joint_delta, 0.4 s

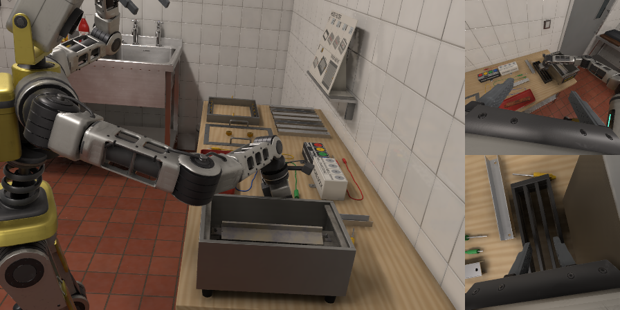R joints 71 38 -78 73 -124 75 62, 607 -279 60, 35 -16 -92, -42 -91 0, 44. L joints 98 40 -23 110 -75 101 15, 344 133 539, 46 -69 -56, -87 -48 -12, 110. Torso joints 466. Base. Camera -10 -1084 657, 43 81 -40, 90 -44 8

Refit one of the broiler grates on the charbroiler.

R479493494488486477511500 B500500500
